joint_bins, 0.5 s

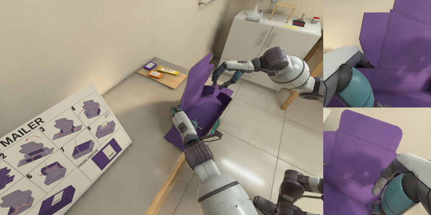R joints 50 35 -27 128 24 -68 42, 693 -95 918, 31 31 -90, 93 12 36, 13, tips 22 41 153, 30 74 154, 6 75 154. L joints 49 45 -34 104 72 -20 24, 748 115 832, 19 -80 -57, -93 4 -36, 70, tips 27 -16 153, 29 -106 154, 6 -106 154. Torso joints 414. Base. Camera 581 588 1416, 38 -56 -74, -82 -58 2

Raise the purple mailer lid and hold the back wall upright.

119 135 159 96 195 145 136 38 128 126 128 128 130 128 128 130 128 128 128 128 128 128 128 128 144 138 113 130 128 132 128 128 131 128 128 128 128 128
